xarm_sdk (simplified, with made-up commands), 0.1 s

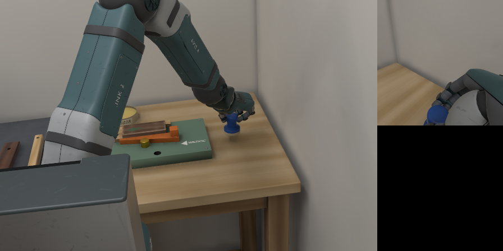R 593 -319 72, 54 20 -82, 30 -95 -3, 23, tips 15 28 124, 21 64 125, 5 67 124. Base. Camera -573 -188 700, 88 -1 -48, -6 -99 -9
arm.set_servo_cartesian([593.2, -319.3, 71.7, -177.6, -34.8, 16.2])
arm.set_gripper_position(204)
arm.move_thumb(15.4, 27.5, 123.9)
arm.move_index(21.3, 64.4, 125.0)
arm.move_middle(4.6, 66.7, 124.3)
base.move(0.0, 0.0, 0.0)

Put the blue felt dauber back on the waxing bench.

arm.set_servo_cartesian([589.6, -340.7, 50.8, -177.6, -34.8, 14.5])
arm.set_gripper_position(75)
arm.move_thumb(16.8, 49.5, 116.9)
arm.move_index(20.3, 49.2, 120.4)
arm.move_middle(4.8, 59.9, 122.1)
